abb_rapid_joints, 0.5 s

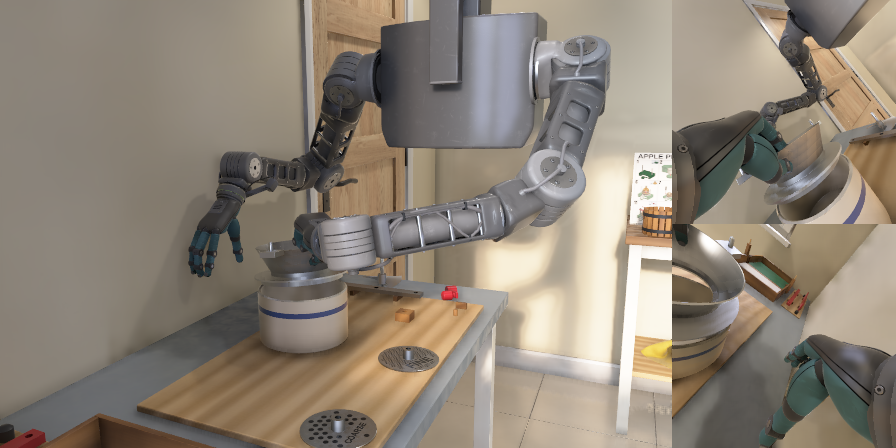R joints -41 28 30 134 39 -64 1, 333 -413 130, 0 0 -100, 100 0 0, 96, tips 15 -12 123, 21 106 124, 4 106 125, -13 107 122. L joints 49 0 -60 54 121 -87 -94, 411 -149 188, -45 -50 -74, 49 55 -67, 0, tips 16 -42 123, 23 -53 125, 6 -53 125, -10 -43 56. Torso joints 519. Base. Camera 1292 353 449, -87 -45 -19, -45 89 -2
T_ROB_R: MoveAbsJ [-40.9,28.4,29.6,134.2,39.5,-63.6,1.4], vmax, fine, tool0;
T_ROB_R: g_MoveTo 96.0;
T_ROB_R: Set_thumb [14.9,-12.0,123.1];
T_ROB_R: Set_index [21.1,105.6,124.2];
T_ROB_R: Set_middle [3.9,106.3,125.3];
T_ROB_R: Set_ring [-12.6,106.7,121.6];
T_ROB_L: MoveAbsJ [49.4,0.5,-59.9,53.8,121.1,-86.8,-94.2], vmax, fine, tool0;
T_ROB_L: g_MoveTo 0.0;
T_ROB_L: Set_thumb [16.1,-42.5,122.8];
T_ROB_L: Set_index [23.5,-52.7,125.4];
T_ROB_L: Set_middle [6.4,-53.0,125.4];
T_ROB_L: Set_ring [-10.0,-43.2,55.9];
Set_torso [518.7];
Set_base [0.0,0.0,0.0];

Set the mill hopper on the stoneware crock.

T_ROB_L: MoveAbsJ [49.3,-0.7,-60.0,51.0,120.7,-87.9,-97.0], vmax, fine, tool0;
T_ROB_L: Set_thumb [21.4,-88.5,88.8];
T_ROB_L: Set_index [16.1,-24.0,108.1];
T_ROB_L: Set_middle [3.5,-25.0,104.4];
T_ROB_L: Set_ring [-10.0,-42.8,55.9];
